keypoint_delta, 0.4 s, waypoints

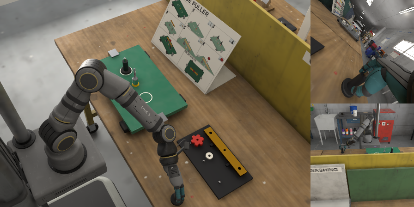R 79 1128 470, 7 96 -29, 22 -29 -93, 41, tips 12 13 105, 18 66 106, 4 66 105. Base. Camera 1176, 0 79 61, 100 0 0

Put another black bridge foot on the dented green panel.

R500501500502498490498504510t500506500i500494500m500495500 B500500500
